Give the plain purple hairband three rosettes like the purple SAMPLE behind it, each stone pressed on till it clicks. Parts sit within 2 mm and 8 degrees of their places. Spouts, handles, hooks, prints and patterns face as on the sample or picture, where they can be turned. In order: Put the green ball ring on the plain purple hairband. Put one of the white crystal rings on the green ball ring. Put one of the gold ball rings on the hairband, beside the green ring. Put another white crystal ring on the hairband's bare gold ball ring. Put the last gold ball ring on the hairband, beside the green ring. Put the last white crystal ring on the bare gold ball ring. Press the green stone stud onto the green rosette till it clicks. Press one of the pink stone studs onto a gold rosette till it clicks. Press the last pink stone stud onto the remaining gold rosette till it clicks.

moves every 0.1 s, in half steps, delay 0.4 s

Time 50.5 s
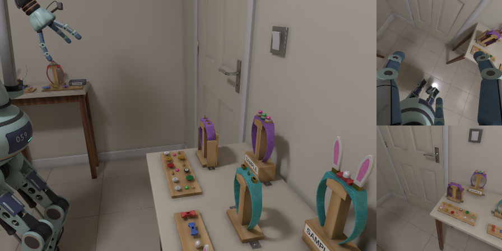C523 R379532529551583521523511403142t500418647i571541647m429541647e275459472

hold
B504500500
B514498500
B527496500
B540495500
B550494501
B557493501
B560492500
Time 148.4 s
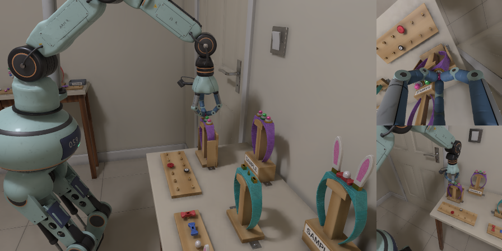C523 R517589484500600500573500568007t500489632i510506632m490506632e442482486

R501528497t500518486i477487477m523486476
R504502499500500500500
R503502498
hold
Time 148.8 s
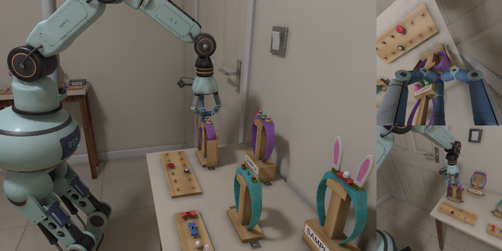C523 R517590485501600500573499568007t500489632i510506632m490506632e442483486

hold
hold
hold
R501502497499500503500t500517487i478488480m522487479
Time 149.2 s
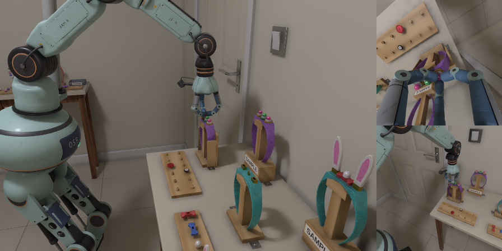C523 R517590484501600500573499568007t500489632i510506632m491506632e442482486

Rt500508495i489494492m511493492
R499502498t500499500i500499500m500499500
R499500498t500497500i502501500m498501500
R499492498t500495500i504502500m496502500
R499482498t500487500i512507500m487507500
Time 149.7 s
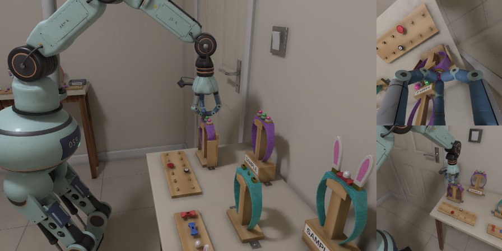C523 R517590484500600500573500568007t500489632i510506632m491506632e442483486

R493464497501500497500t500480503i521512507m479512506
R485450496500500493500t500479509i523514513m476514513
R467440493497500485500t500482512i517510512
R453438490496500476500m491505507
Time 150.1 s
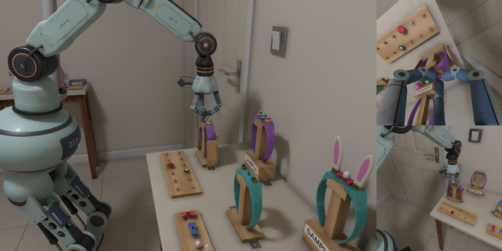C523 R517589484500600500573500568012t500485632i512507632m488507632e442482486

R438444486498500472500
R430458484498500472500
R432472485498500475500t500499500
R441484486498500479500t500498500
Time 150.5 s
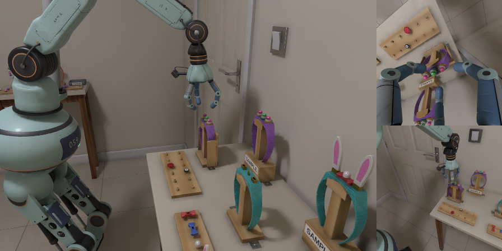C523 R512578483509600499573495568065t500461642i536521644m464521644e434474486

R460492490498500487500
R475496495499500491500
R489500498
hold
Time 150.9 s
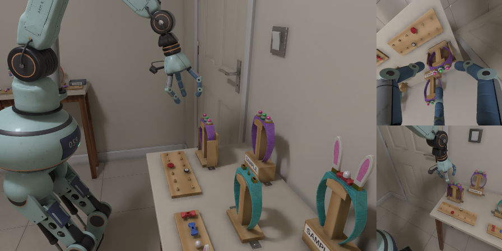C523 R498569480529596498570481569069t500458645i537522645m463521645e413458485

hold
hold
hold
hold
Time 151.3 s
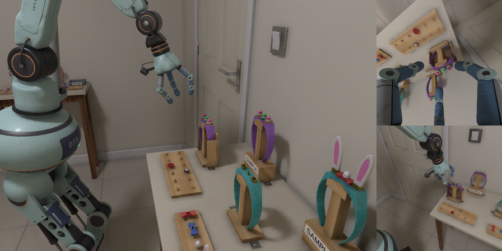C523 R494568479535594497569477569070t500457645i537521645m463521645e405454485

hold
hold
hold
hold
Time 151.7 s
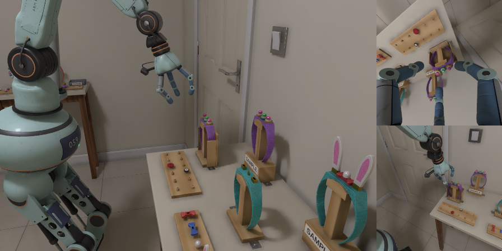C523 R494568479534594497569477569070t500457645i537521645m463521645e405454485

hold
hold
hold
hold
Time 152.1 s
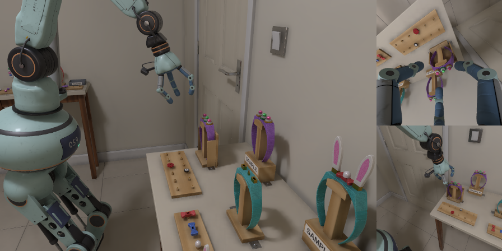C523 R494569479534594497569477569070t500457645i537521645m463521645e405454485

done
